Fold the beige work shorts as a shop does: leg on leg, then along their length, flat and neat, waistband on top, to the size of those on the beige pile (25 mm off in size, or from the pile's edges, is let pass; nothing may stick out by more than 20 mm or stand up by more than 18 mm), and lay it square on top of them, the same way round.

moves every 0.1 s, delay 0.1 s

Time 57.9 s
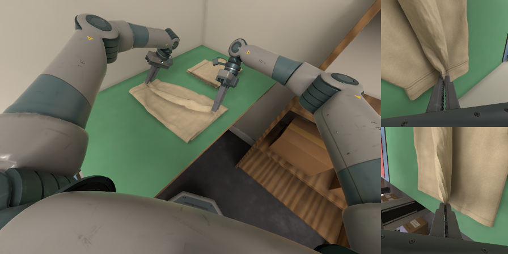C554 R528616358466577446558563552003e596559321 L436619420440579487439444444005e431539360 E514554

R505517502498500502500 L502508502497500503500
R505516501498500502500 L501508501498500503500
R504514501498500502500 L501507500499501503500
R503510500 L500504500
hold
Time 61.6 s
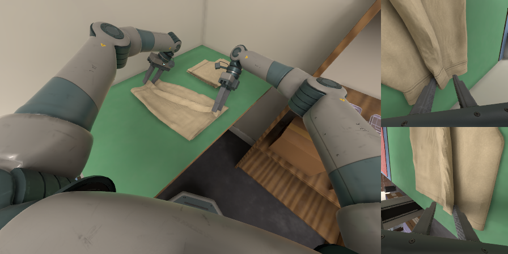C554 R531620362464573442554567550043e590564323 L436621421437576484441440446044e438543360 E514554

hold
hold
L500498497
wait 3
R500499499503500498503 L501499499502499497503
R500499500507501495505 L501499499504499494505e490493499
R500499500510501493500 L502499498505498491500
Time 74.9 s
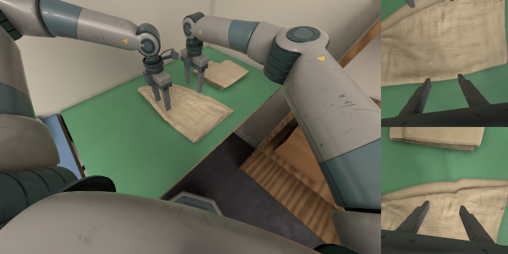C554 R505609394500600500566500425078e561536329 L469608362500600500566500425070e390516342 E514554

R532499486500504500500 L528499491500504500500 B507511516
R534499485500504500500 L529499490500504500500 B507511517
R536499483500504500500 L532499489500504500500 B508512519
R539499481499505500500 L534499488500504500500e531495512 B508513520
R539498481499505500500 L535499487500505500500e534495512 B509513520
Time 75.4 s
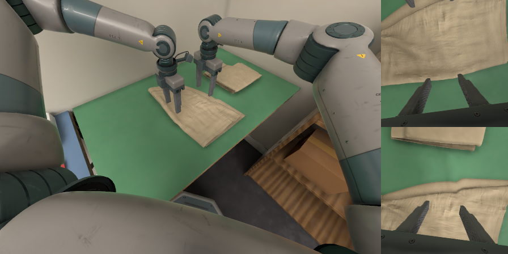C554 R520609388500600501561501421078e579534326 L481608358500600500561500421070e401515347 E514554

R540499480499505501500 L535499487500505499500e535497511 B509513520
R541499478500505501500 L537499486500505499500e535497510 B509513521
R542499477500505500500 L537499485500505500500 B509514522
R541498476500505500500 L536499483500505500500 B509514522
R540499477499505500500 L535499483500505500500 B509514521
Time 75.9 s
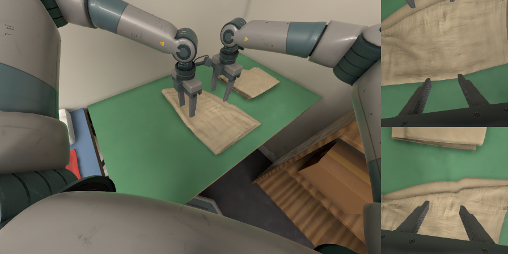C554 R537609379500600501554501416078e599531320 L497607353500600500554500416070e417512352 E514554

R539499477499505500500 L534499483500505499500 B508513520
R538499476499505500500 L534499484500505499500 B508513520
R536499476500505500500 L532499483500505500500 B508513520
R533499477500504500500 L530499483500504500500 B508512519
R531499478499504500500e527498480 L528499484500504500500 B508511518
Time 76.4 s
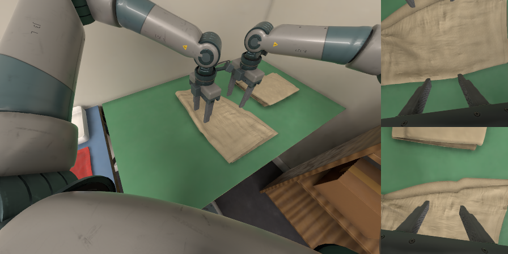C554 R555609368499600501548501412078e617530310 L512607345500600500548500412070e433512354 E514554

R529499479499504500500e524497481 L526499485500504500500 B507510516
R527499480499504500500 L524499486500504499500 B506510515
R524499481500503499500 L521499487500503499500 B506509513
R520499483500503499500 L518499488500503499500e520501499 B505507512
R517499486 L516500490e519499498 B504506510
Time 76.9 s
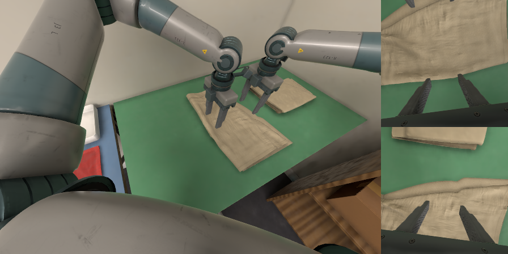C554 R568609359500600501542501409078e629530300 L524608339500600500542500409070e446512355 E514554

R514499488500502500500 L513499491500502500500 B504505508
R511498491 L509499493 B503504506
R507499494 L506499495500501500500 B502503504
R504499496 B501502502
R501499497 L501499498
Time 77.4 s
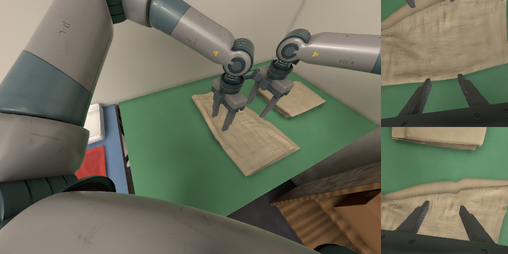C554 R574609354500600501540501408078e634529294 L530607335500600500540500408070e452511354 E514554

hold
hold
hold
hold
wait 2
Re499500502 Le501501502
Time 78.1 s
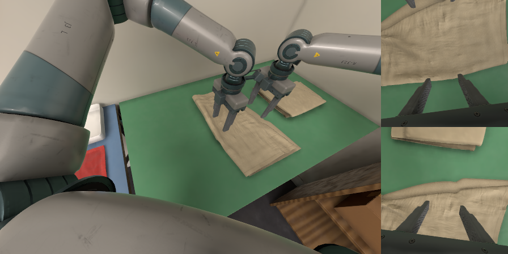C554 R575609354500600501540501408078e634529294 L530607335500600500539500408070e453511354 E514554

L499500499
R499500499e499497503 Le503498503
Re499496503 Le503497503
Re499494503 Le503495503
Re499494503 Le503496503
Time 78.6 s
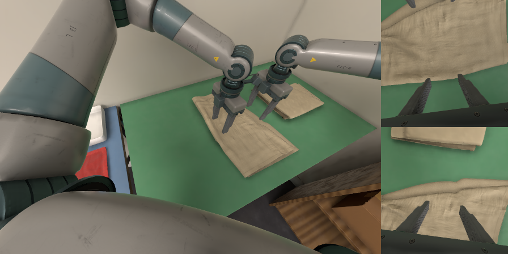C554 R575613354500600501540501408078e634532294 L530612335500600500540500408070e453513354 E514554

Re499494503 Le504495503
Re499493504 Le504495504
Re499492504 Le505494504
Re498491504 Le505494504
Re498491504 Le505494504
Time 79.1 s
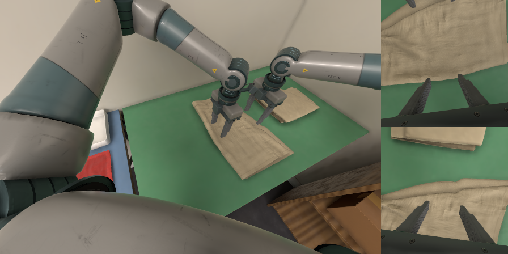C554 R575621354500600500540500408078e634537295 L530620335500600500540500408070e455519356 E514554

Re498490504 Le505493504
Re498490504 Le505493504
Re497490504 Le505493504
Re497490504 L499500499e505493503
Re497491504 Le505494503
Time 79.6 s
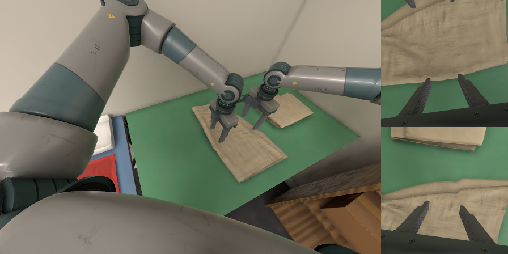C554 R575633354500600500540500408078e634543296 L530632335500600500540500408070e458526357 E514554

Re497491504 Le505494503
Re497490504 Le505494503
Re496489504 Le505494502
Re496491504 Le504494502
Re496491503 Le505494501
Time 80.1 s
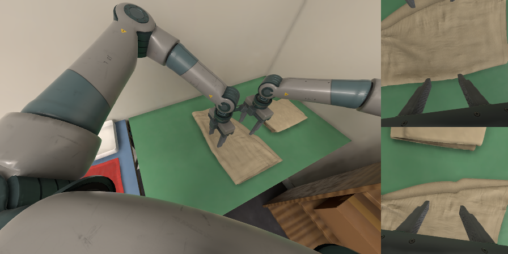C554 R575645354500600500540500408078e633550298 L530643335500600500539500408070e460534358 E514554

Re496491503 Le504495501
Re496491503 Le504495501
Re495491503 Le504495501
Re495492503 Le504495500
R499498500e496493503 Le503496501
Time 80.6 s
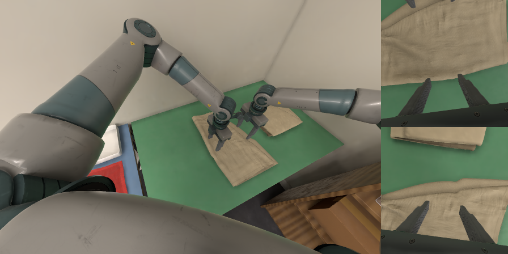C554 R575656354500600500540500408078e631556299 L530654335500600500539500408070e462542358 E514554

Re496495502 L499499499e502497500
L499498500e501498500
Re497496502 Le501498500
Re497497502 Le501499500
hold
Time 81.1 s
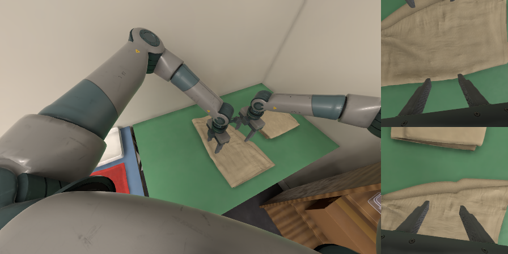C554 R575662354500600501540501408078e630560299 L530661335500600500539500408070e463546358 E514554

L499498499
hold
R499498499
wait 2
R499503500
R498508500500500500503
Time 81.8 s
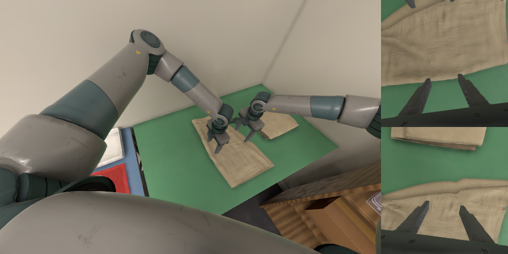C554 R575663354500600501540501408078e630560299 L530662335500600500539500408070e464547358 E514554

R497513501
R497516502
R497518502500501500500
R497520501
R497519502
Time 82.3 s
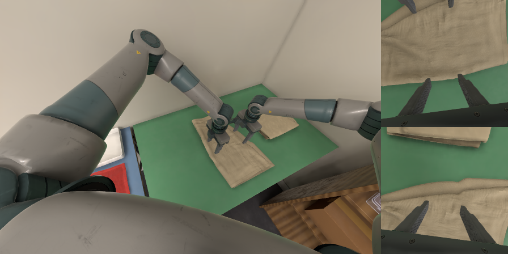C554 R574670354500600500540500408081e628564300 L530662335500600500539500408070e464547358 E514554

R496518501500500500503
R497516502
R497513501
R499508500
hold
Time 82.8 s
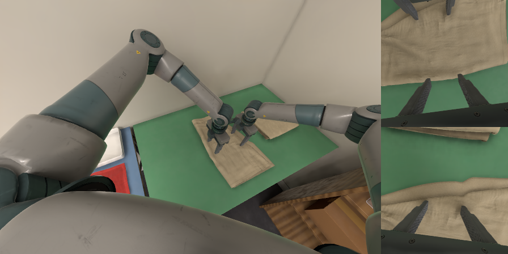C554 R573678356500600500539500408084e625570302 L530662335500600500539500408070e464547358 E514554

hold
hold
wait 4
R497498500
hold
hold
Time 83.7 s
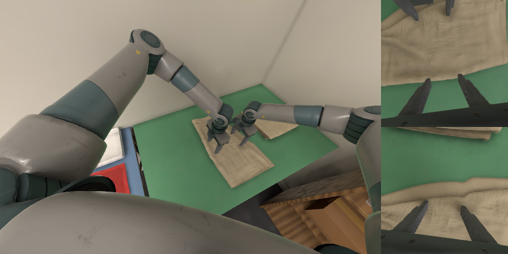C554 R572679356500600500539500408084e625570302 L530662335500600500539500408070e464547358 E514554

hold
hold
R499499499
R499500499
hold
R499501499
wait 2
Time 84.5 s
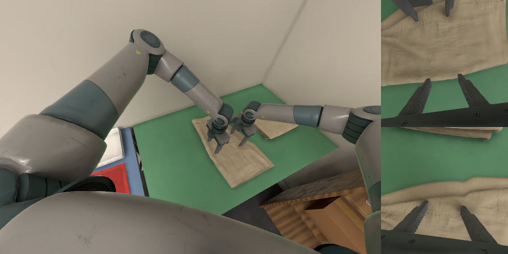C554 R572679356500600500539500408084e624571302 L530662335500600500539500408070e464547358 E514554

R499500499
hold
R501501500500501499497
R503500501500501499509
R504500501
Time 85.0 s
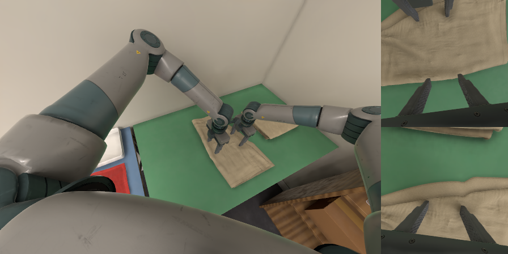C554 R573680356500600500538500408081e624571302 L530662335500600500539500408070e464547358 E514554

R505500502500500500500
R506500502
R507500502
R507500502
R507500502
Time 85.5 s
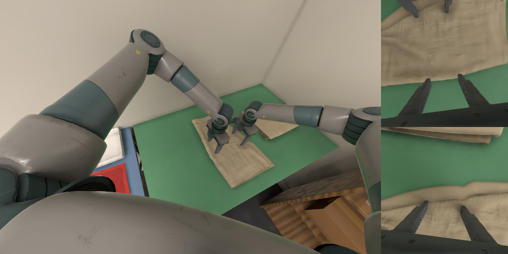C554 R575680357500600500538500408083e625571301 L530662335500600500539500408070e464547358 E514554

R506500502
R506500502
R505500502
R505500502
hold
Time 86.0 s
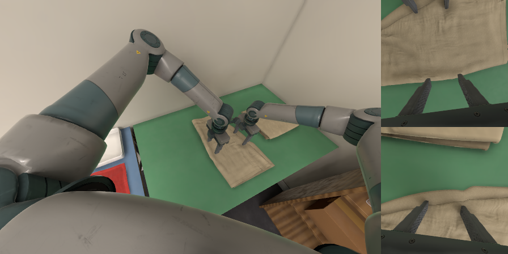C554 R578681358500600500538500408083e625571301 L530662335500600500539500408070e464547358 E514554

hold
hold
R500497499 L501502499
R500495498500500500497 L503506499500500500497
R500493497 L504510498500499500500
R498492496501499500495 L505511498
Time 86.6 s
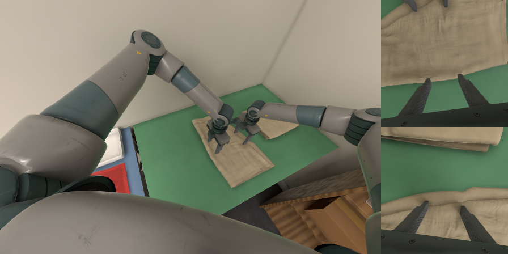C554 R579680358500600500538500408080e626571300 L531663335500600500539500408068e464548358 E514554

R497493495 L506513498
R496494494500499500493 L506514498
R496496493 L505515498500499500500
R495497492500499500495 L505516499500499500497
R495498491 L505516499
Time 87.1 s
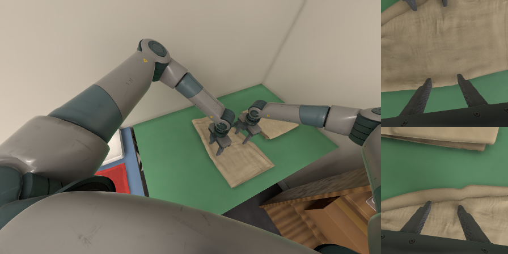C554 R578678356500600500539500408068e627570300 L534669334500600500541500409067e468554357 E514554

R496499491500498499500 L505515498501499500500
R497500492 L505514498
R497502493 L504513499
R498504494500499500500 L502512498
R498505496 L502510499
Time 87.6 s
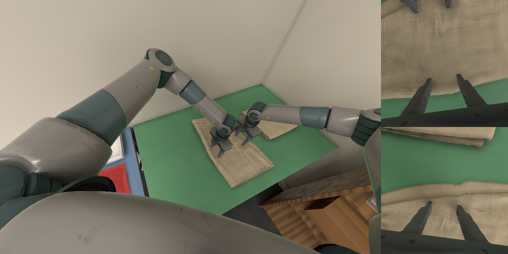C554 R577678353501600500541500409063e628570299 L536676334499600500542500409064e471560356 E514554

R499503497
hold
hold
hold
hold
hold
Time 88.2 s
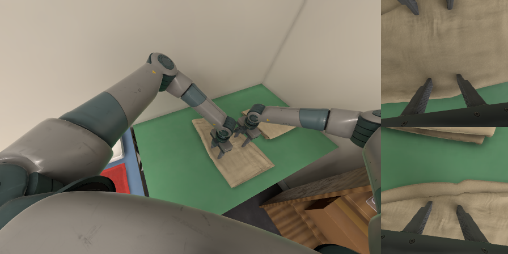C554 R577680352500600500542500409063e628571298 L537679334499600500542500409064e472562355 E514554

L498499500e499499500
L497500500e499498500
hold
L498500499
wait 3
R499500499 L499501499
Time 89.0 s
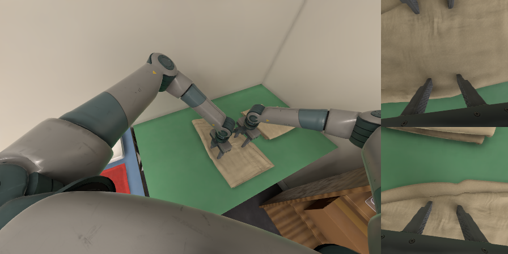C554 R577681352500600500542500409063e628571298 L536680334499600500542500409064e472562355 E514554

R499502499 L499502499
R499503499 L499503499
R499503500 L499503499
R499503500 L499503499
R499503499 L499503499
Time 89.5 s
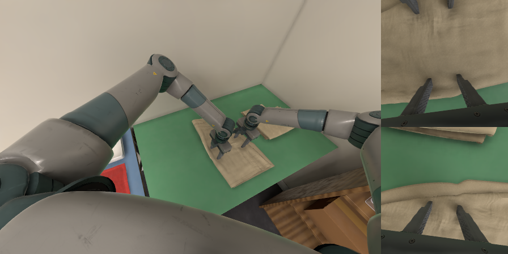C554 R577682352500600500542500409063e628572299 L537681334499600500542501409064e472563355 E514554

L499503499
R499502499
hold
R500502500 L499502499
R501502500
R502501501
R504501502
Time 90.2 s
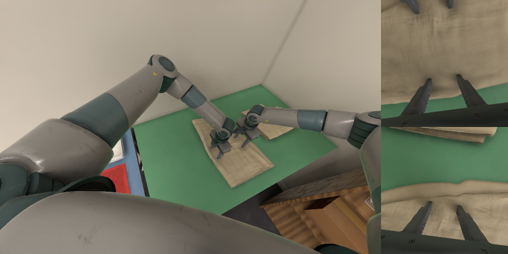C554 R577682353500600500542500409063e628572299 L537682334500600500542501409064e472563355 E514554

R506502502
R507502502
R507502502
R507502502
R507502502
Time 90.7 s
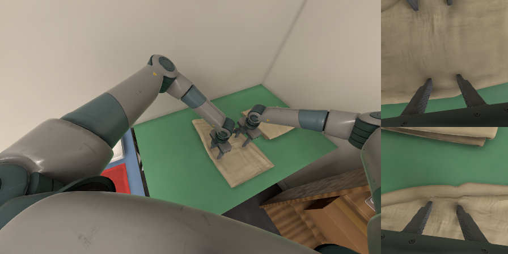C554 R579682354500600500542500409063e628572299 L537682334500600500542500409064e473564355 E514554

R508502502
R508502502
R507502502
R506502501
R505502501
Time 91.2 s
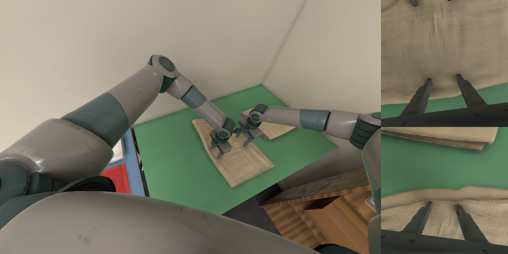C554 R581682354499600500542500409063e629572298 L537682334500600500542500409064e473564355 E514554

hold
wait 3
R502502500
R501503499 L498503499
hold
R501502499
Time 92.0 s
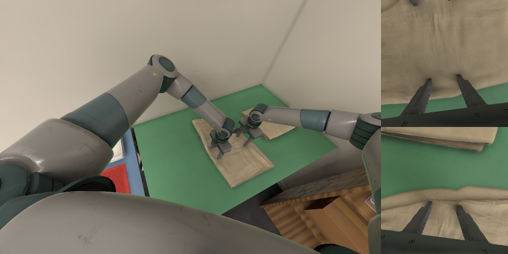C554 R581682355500600500542500409063e629572298 L537682334500600500542500409064e472564355 E514554

R501502499500499499496 L498503499500500500496
R501503499
hold
hold
R501503500500500500496 L498503499500500500496
hold
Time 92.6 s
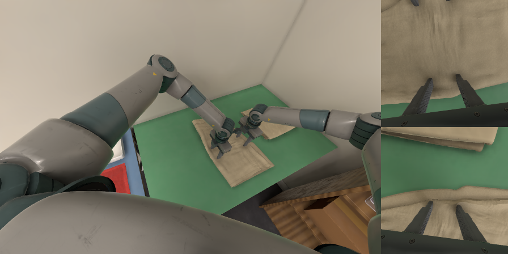C554 R581682354500600500542500409060e629572298 L537682334500600500542500409060e472564355 E514554

hold
R501502499
R501502499501500499495 L498503499499500501495
hold
R501503500
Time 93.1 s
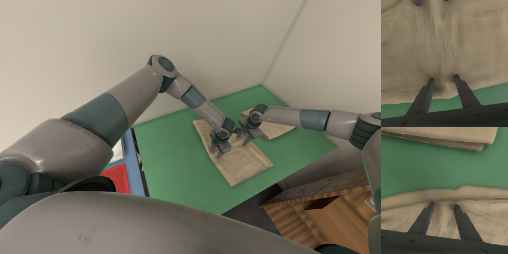C554 R581682354500600500542500409051e629572298 L537682334500600500542500409052e472564355 E514554

hold
R501503500500500500496 L498502499500500500496
L498503499
R501502499
hold
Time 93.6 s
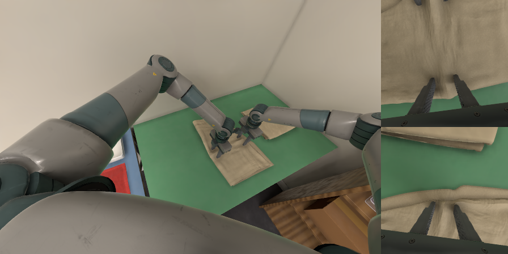C554 R581682355500600500542500409048e629572298 L537682335500600500542500409048e472564355 E514554

R501503500500499499495 L498503499500500500496
hold
hold
hold
R500502499501500500496 L497503499500500501495
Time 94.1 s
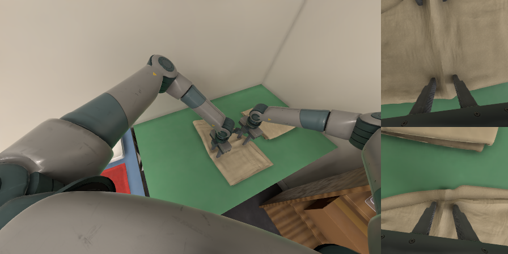C554 R581682355500600500542500409043e629572298 L537682335500600500542500409044e472564355 E514554

hold
R501503499
R501503499500500499500
R501503499500500499496 L497503499500500500496
hold
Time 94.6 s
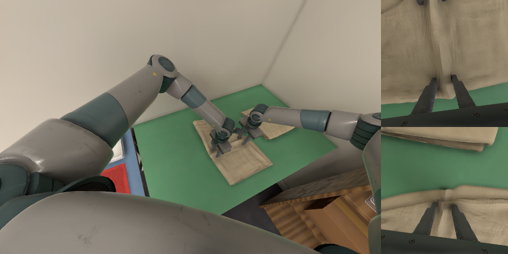C554 R581682355500600501542501409039e629572298 L537682335500600500542500409040e472564355 E514554

R500502500
hold
R500503500500500500495 L498503498499500501495
hold
hold
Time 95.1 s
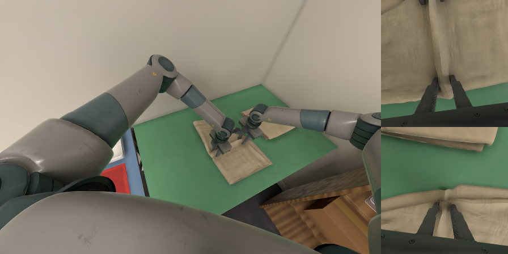C554 R581682355500600500542500409032e629572298 L537682335500600500542500409032e472564355 E514554

R501502499 L497503499500500500500
R500502499500500499496 L497504499500500500496
hold
L498503498
R500503500
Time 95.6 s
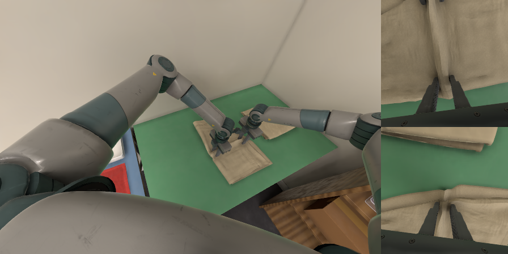C554 R581682354500600500542500409028e629572298 L537682335500600500542500409029e472564355 E514554

R500503500500500500495 L498503498500500500495
hold
L497503499
R500502499
R500502499501500500495 L497503499500500501495
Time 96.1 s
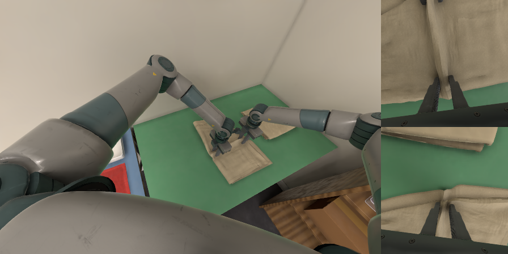C554 R581682355500600500542500409024e629572298 L537682334501600500542500409024e472564355 E514554

hold
R500503499
hold
R500503500500500499495 L497504499499500500495
hold
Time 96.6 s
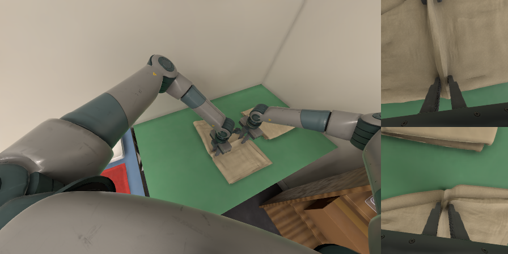C554 R581682354500600501542501409020e629572298 L537682334500600501542500409020e472564355 E514554

L497503499
R501503499 L497503499500500501500
R501503499500500500491 L497503499500500501492
hold
R500504500 L497504499
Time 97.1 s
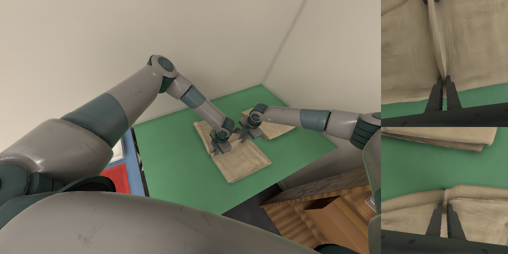C554 R581681355500600500542500409011e629572298 L537682335500600500542500409009e472564355 E514554

R500503500
R501503500500500500494
L497503499
R501504500500500499495
R501503500501500499495
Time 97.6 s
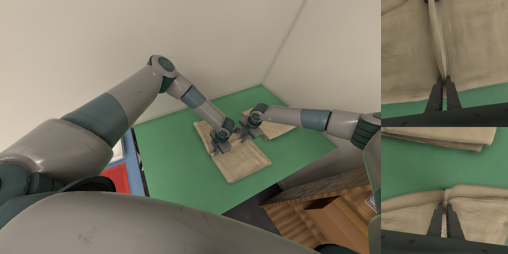C554 R581681355500600500542500409009e629572298 L537682335500600500542500409009e472564356 E514554

R500503500501500499495 L497504499
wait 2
R501503500 L497503499
hold
R501502501
hold
L497504499
R500503500
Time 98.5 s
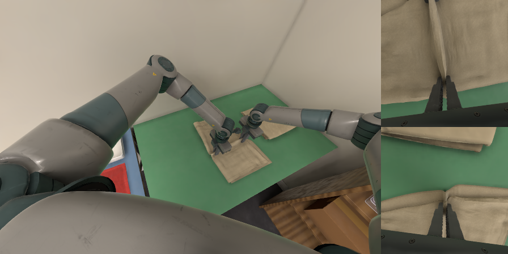C554 R581681354500600500542500409008e629572298 L537682335500600500542500409009e472564355 E514554

L497503499
hold
hold
L497504499
R501502500
hold
L497503499
R500503500
hold
hold
hold
L497504499
hold
hold
L497503499
hold
hold
L497504499
R501502500
hold
R501503500 L497503499
hold
hold
hold
L497504499
hold
R501502500
L497503499
R501503500
hold
L497504499
hold
L497503499
hold
hold
L497504499
R501502500
hold
L497503499
R500503500
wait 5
R501502500
R501498500 L497498499
R500492500 L497493499
R500487501 L497488499
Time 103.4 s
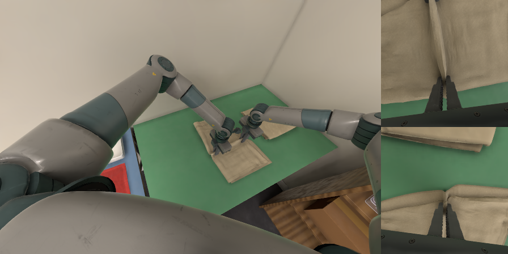C554 R581680354500600500542500409007e629572297 L537681334500600500542500409008e472564355 E514554

R500483500 L497484499
R500480500 L498481498
R500478500 L498479498
R500477501499500500500 L498478499
R500477501 L498477499
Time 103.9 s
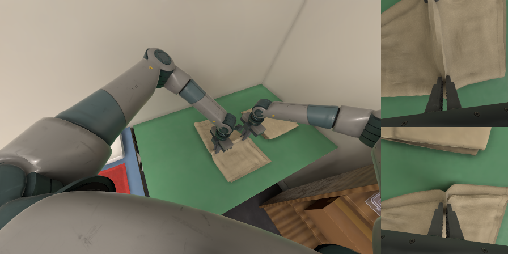C554 R581673354500600501542501409007e631568297 L537673334500600500542500409008e470559356 E514554

R500476501 L498477499
R500474501500500499500 L498475500
R500472501 L498474500501500501500
R500472502501500499500 L498473500e499479501
R500470503501500499500e501491501 L498472500501500500500e498478501
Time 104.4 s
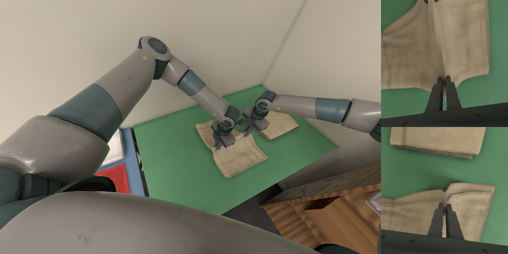C554 R580662355500600500542500409007e633562296 L537663334500600501542501409008e468551357 E514554

R500470502501500499500e501481502 L498471501
R499469503501500499500e500479503 L497471502501500500500
R499468504502500498500 L497470503501500500500
R499469504 L497470504501500500500
R499469504 L498470504501500500500
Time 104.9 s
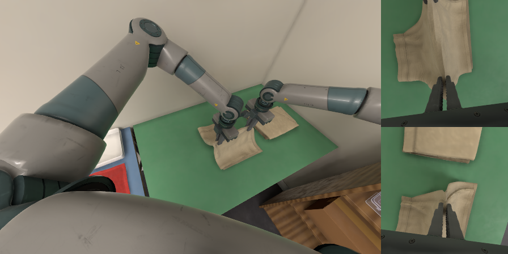C554 R580649356501600502542502409007e634554296 L536650336501600503542502409008e467540357 E514554

R499469505501500499500 L498469504501500500500
R499469506 L497470504501500500500
R499470506502500499500 L497471505
R499471506 L497472505501500500500
R498471507502500499500 L497473507502500499500
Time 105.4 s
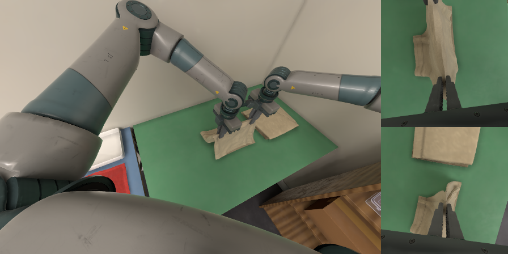C554 R580636359502600504542503409007e634547296 L536636338501600504542503409008e463531357 E514554

R498472509502500499500 L497474507502500499500e494481497
R498473511503500498500 L497475510503500499500e494482497
R499475512 L497476511
R499476514503500498500 L497477512502500500500
R498477515 L497478514502499500500
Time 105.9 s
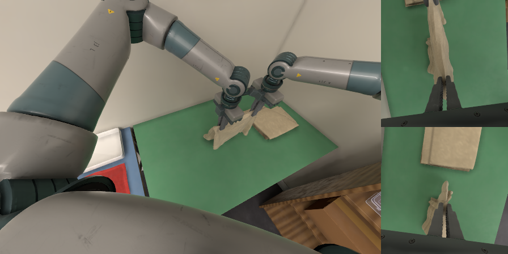C554 R579625363503600507543506410007e634541296 L535625343503600508542506409008e459522356 E514554

R498478515503500499500 L498479514503500499500
R498479514 L498480514
R499480514503500498500 L497481514502500499500
R498482514e490490508 L497482514502499500500
R498484514502500498500e490491508 L497484513502499500500
